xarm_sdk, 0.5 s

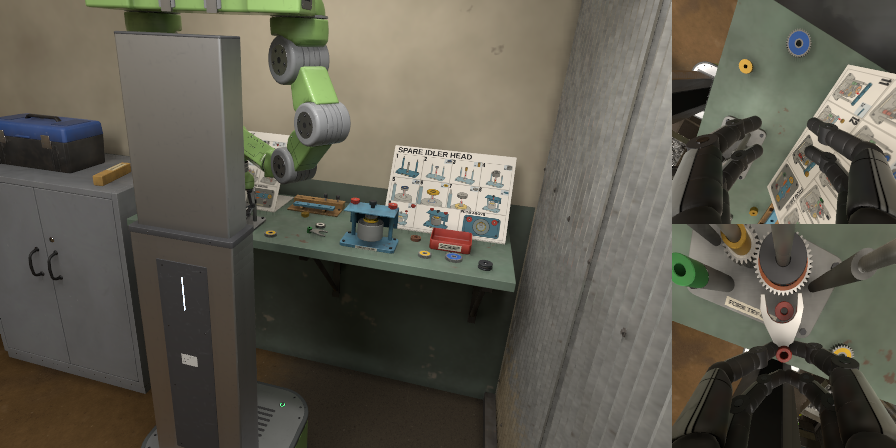R 266 69 67, 0 -1 -100, 42 -91 1, 8, tips 18 -12 145, 18 12 145, -18 6 145, -18 -4 145. L 409 318 170, 0 0 -100, 90 43 0, 50, tips 18 33 146, 18 -33 146, -18 -32 146, -18 33 146. Base. Camera -1030 -613 626, 89 25 -37, 28 -96 4
right.set_servo_cartesian([266.5, 68.9, 66.9, 179.6, 0.1, 24.8])
right.set_gripper_position(53)
right.move_thumb(18.1, -11.7, 145.0)
right.move_index(18.4, 12.1, 145.1)
right.move_middle(-18.4, 5.7, 145.0)
right.move_ring(-18.4, -3.9, 145.1)
left.set_servo_cartesian([409.5, 317.5, 170.1, -179.9, 0.2, 115.2])
left.set_gripper_position(335)
left.move_thumb(18.2, 32.9, 146.3)
left.move_index(18.4, -32.8, 146.3)
left.move_middle(-18.4, -32.4, 146.3)
left.move_ring(-18.4, 33.1, 146.4)
base.move(0.0, 0.0, 0.0)

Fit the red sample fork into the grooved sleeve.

right.set_servo_cartesian([267.9, 69.5, 62.2, 180.3, -1.4, 24.3])
right.set_gripper_position(0)
right.move_thumb(18.1, 8.8, 134.3)
right.move_index(18.4, -17.9, 128.2)
right.move_middle(-18.4, -24.9, 124.4)
right.move_ring(-18.4, 26.0, 124.4)
left.set_servo_cartesian([409.4, 317.2, 170.2, -179.9, 0.2, 115.2])
left.set_gripper_position(336)
left.move_thumb(18.2, 33.1, 146.3)
left.move_index(18.4, -32.8, 146.1)
left.move_middle(-18.4, -32.7, 146.3)
left.move_ring(-18.4, 33.1, 146.2)
base.move(0.1, -0.1, 0.0)
